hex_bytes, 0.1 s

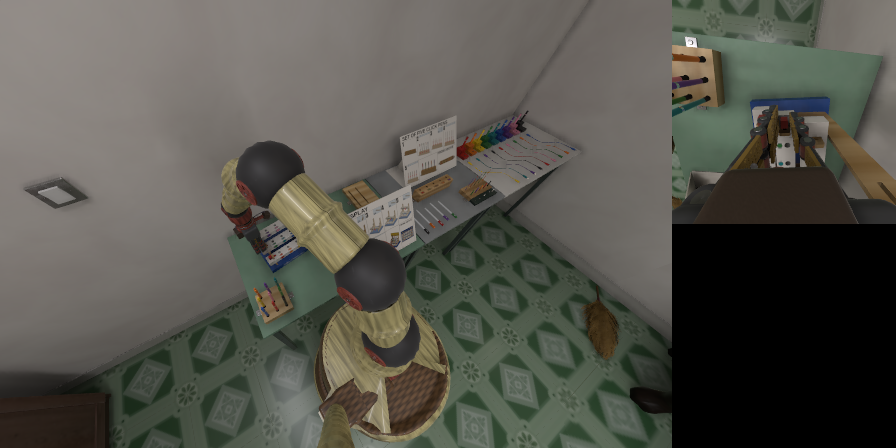R -325 838 464, -1 100 0, -62 -1 78, 18. Camera 969, 0 82 57, 100 0 0

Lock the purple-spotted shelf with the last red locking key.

8197FE804800800800DD8
